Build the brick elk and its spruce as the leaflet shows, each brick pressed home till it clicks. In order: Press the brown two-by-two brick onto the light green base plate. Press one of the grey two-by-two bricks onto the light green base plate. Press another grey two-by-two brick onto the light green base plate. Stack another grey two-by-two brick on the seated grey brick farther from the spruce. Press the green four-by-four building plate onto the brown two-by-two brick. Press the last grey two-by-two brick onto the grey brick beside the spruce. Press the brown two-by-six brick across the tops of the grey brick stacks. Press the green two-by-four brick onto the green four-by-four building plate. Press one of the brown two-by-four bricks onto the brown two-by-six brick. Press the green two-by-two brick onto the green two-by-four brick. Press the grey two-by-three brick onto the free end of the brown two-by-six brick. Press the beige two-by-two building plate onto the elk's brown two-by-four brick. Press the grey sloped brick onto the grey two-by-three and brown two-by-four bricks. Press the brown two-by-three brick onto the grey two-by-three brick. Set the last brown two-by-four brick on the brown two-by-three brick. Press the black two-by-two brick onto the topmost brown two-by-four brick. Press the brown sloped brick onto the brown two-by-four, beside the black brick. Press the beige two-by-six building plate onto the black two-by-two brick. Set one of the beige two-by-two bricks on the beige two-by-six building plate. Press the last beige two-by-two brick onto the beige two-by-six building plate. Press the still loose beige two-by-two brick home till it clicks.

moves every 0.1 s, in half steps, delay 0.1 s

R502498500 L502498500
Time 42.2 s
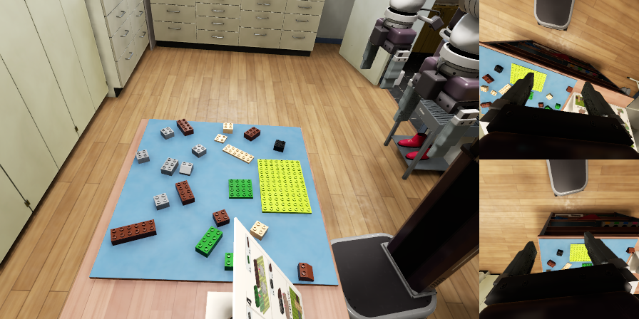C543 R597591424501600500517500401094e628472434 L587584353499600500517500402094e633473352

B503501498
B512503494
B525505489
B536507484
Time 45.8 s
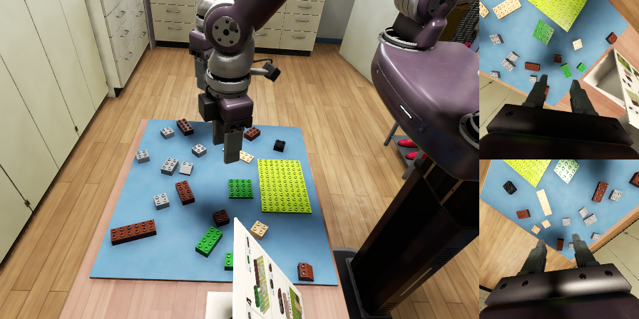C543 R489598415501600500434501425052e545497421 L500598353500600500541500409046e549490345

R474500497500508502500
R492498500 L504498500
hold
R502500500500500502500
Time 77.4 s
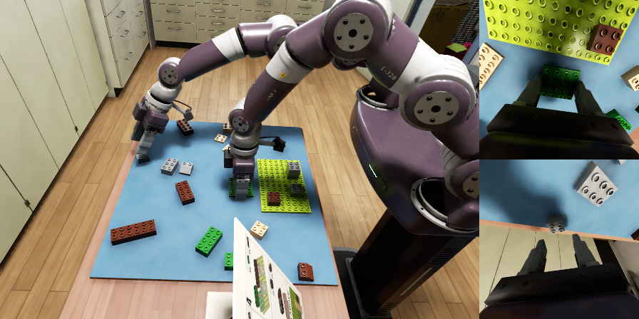C543 R440643405455587479543500410052e532569422 L511651379500600500504500400063e549536362

L549442474500502500500
L566458465500504500500
L576478459
L572496461500502498500
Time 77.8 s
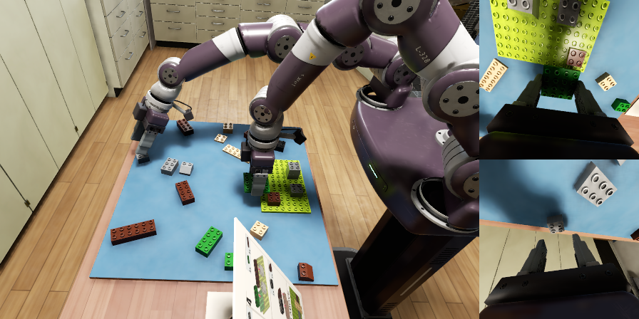C543 R440643405455587479543500410052e532569422 L524642372499600500502500400063e559525357

L560508469
L535514482498502498500
L514514493
L504508498
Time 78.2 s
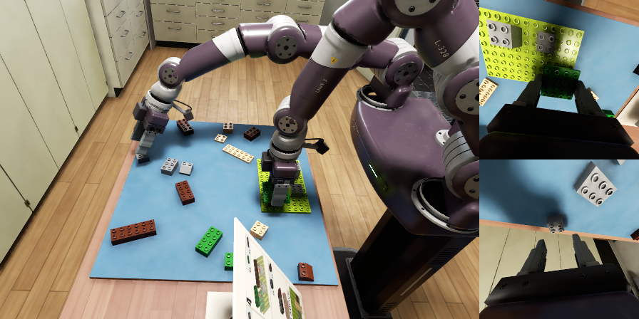C543 R440643405455587479543500410052e532569422 L532645368500600500501500400063e560524356

hold
hold
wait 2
R502516502 L500504504
R502536502 L498508506
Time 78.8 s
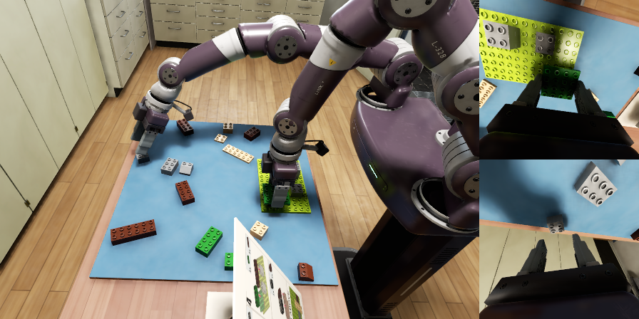C543 R440643405455587479543500410052e532569422 L532645368500600500501500400063e560524356

R502542502 L498508504
R502536500 L500506502
R504526500 L502504500
R504514500500500500460 L504504498
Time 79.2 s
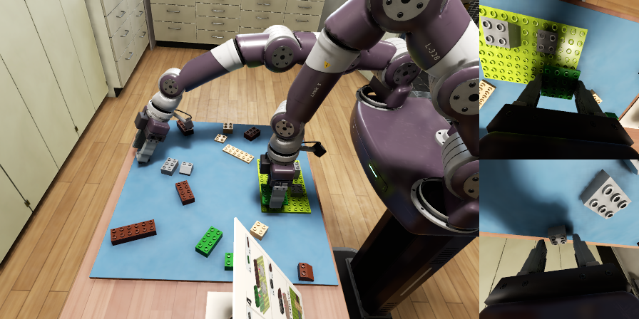C543 R440652405455587479543500410052e531576422 L532647369500600500501500400063e558526357

R502504500500500500460 L504510498
R502500500500500500460 L502516500
R502500500500500500490 L502522500
R500500500500500500490 L502524500
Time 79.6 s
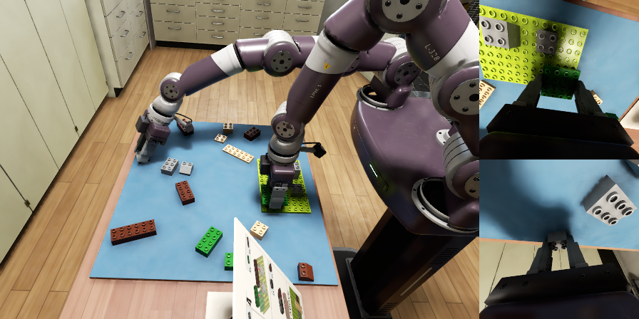C543 R440653405455587479543500410031e530578422 L532648369500600500501500400063e558526358

R500500500500500500490 L502518498
L504512498
L504510498
hold
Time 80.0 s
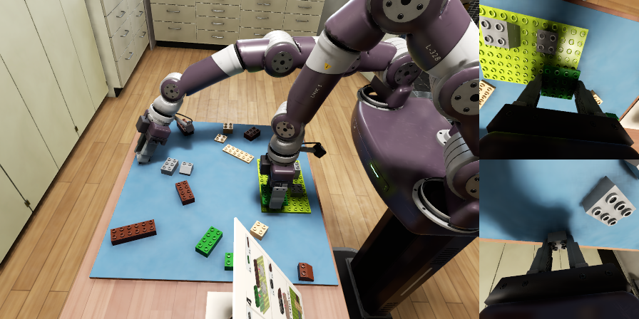C543 R440653405455587479543500410031e530578422 L532648369500600500501500400063e558526357

hold
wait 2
L504504498
L504498498
hold
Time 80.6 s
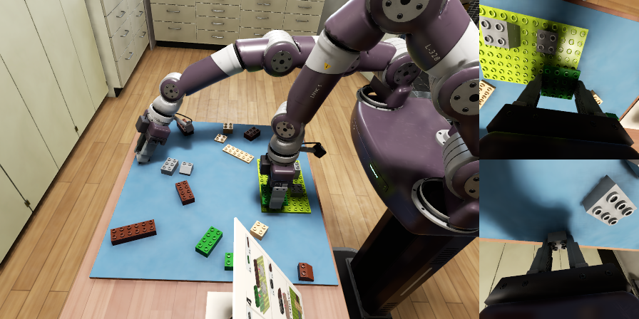C543 R440653405455587479543500410031e531577422 L532648369500600500501500400063e558526357

hold
hold
L502502500
L502510500
L502514500
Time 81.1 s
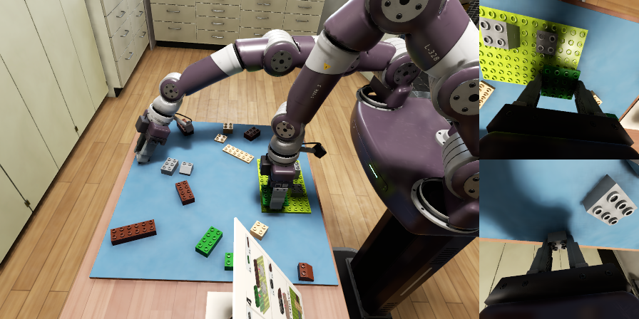C543 R440653405455587479543500410031e531577422 L532648369500600500501500400063e558526358

L502520500
L502520500
L502510500
L502502500
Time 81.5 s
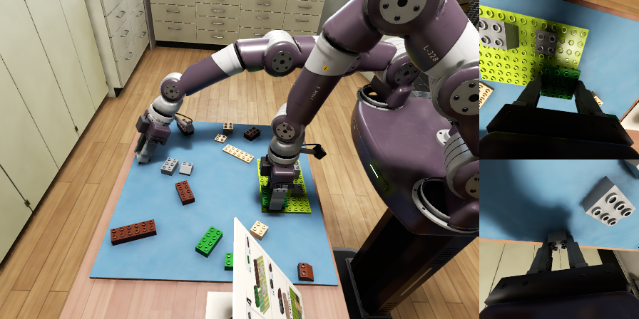C543 R440653405455587479543500410031e531578422 L532649369500600499501499400063e557527358

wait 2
L502500500
hold
L502500500500500500510
hold
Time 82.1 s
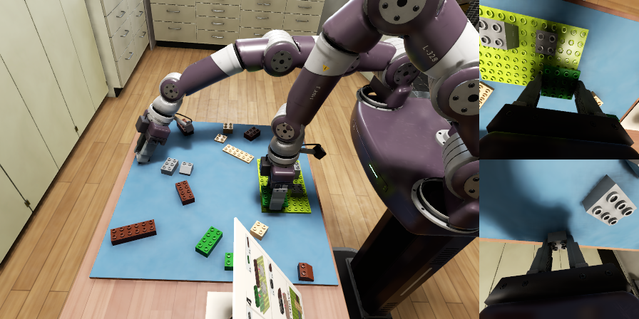C543 R440653405455587479543500410031e531577422 L532649369500600500501500400063e557527358

hold
hold
R502496500
R506480498500498500500
R516458495500492502500 L502496500
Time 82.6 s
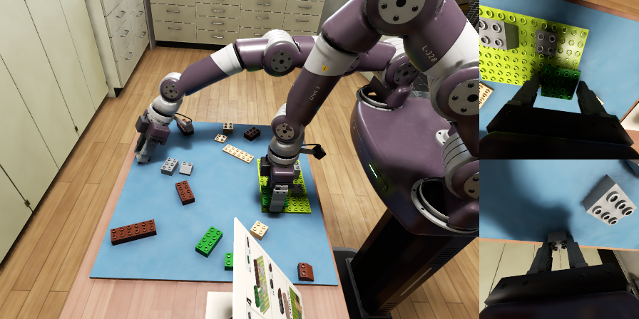C543 R440653405455587479543500410031e531577422 L532649369500600500501500400073e557527358

R549444486502484502500 L498478498500500502500
R585446478504476498500 L488462493500498504479
R607462471504472498500 L455460484500494506500
R616484465504468498500 L417470474500492510500
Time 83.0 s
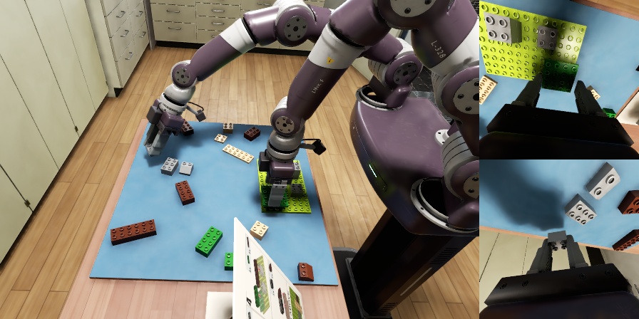C543 R456642401457587474557503418031e538553422 L527642367498600500503500400052e560523355

R614496465504466498500e540432492 L395486467499490512500e487506483
R614498467502466498500 L390498465499488512500e463530478
R618498467502464498500 L390502465497488514500e457536482
R620496468502462500500 L391502467497488516500e457536486
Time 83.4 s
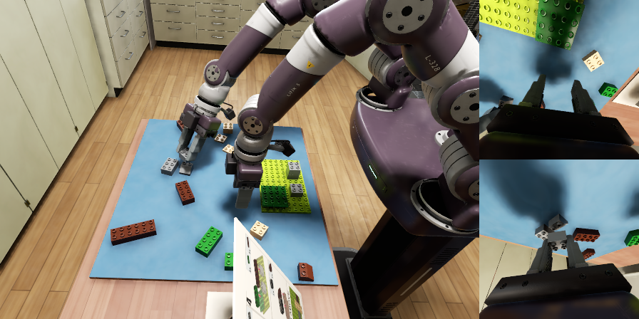C543 R477641395464587467573505432031e545542420 L506641361491600499510500401052e555527351

R620496468500462500500 L391502467497486518500
R620496466500462500500 L390502465495486518500
R620498466500462498500 L390502465495488518500
R620498468500462498500 L390502465497488516500
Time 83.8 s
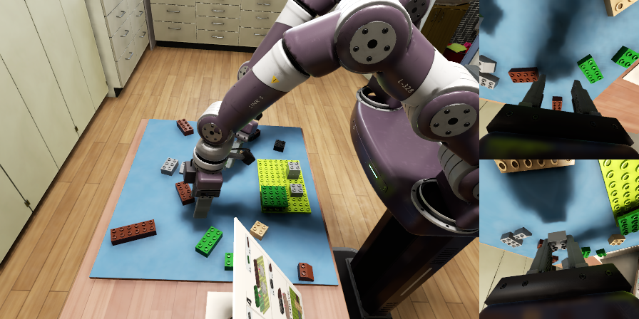C543 R506640387474587459590506457031e561533419 L479642353479598495521499402052e543539347

R620498468498462498500 L390502465497488516500
R620498468496464496500 L394502465497488516500
R620498468496466494500 L403500469497490514500
R618498469496466494500 L421500476498492510500
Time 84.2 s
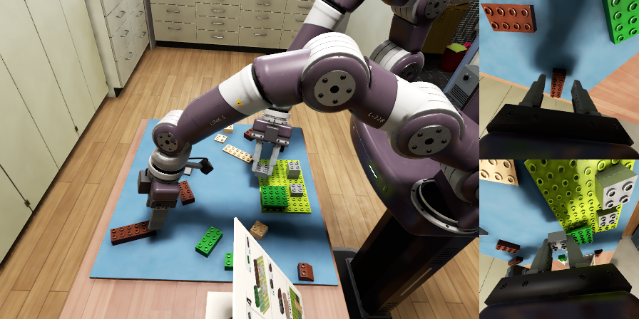C543 R531640380487587453598505482031e573529418 L456642345471595491529500404052e534554344

R605504473496472494500 L447500483498496508500
R585510478498478492500 L472500491498498506500
R553514486498486494500 L490500498
R522516493498492498500
